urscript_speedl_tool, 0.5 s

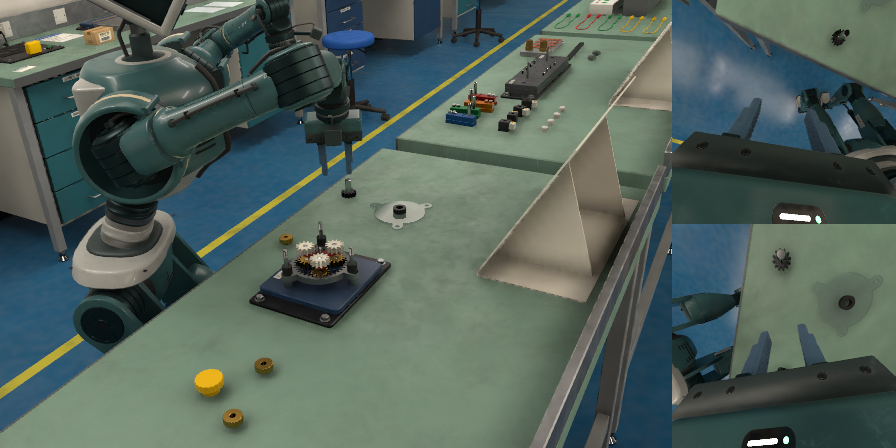R -33 553 1302, 1 99 16, 100 0 -3, 38. L -121 483 1574, 19 98 -8, -38 0 -93, 61. Base. Camera 669, -3 46 89, 100 6 0

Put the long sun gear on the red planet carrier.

speedl(in_tool([0.179, 0.017, 0.055, 0.00, -0.10, -0.01]), a=5) # right
rq_move(166) # right
speedl(in_tool([0.000, 0.000, 0.000, 0.00, 0.00, 0.00]), a=5) # left
rq_move(113) # left
set_base([0.000, 0.000, 0.000])
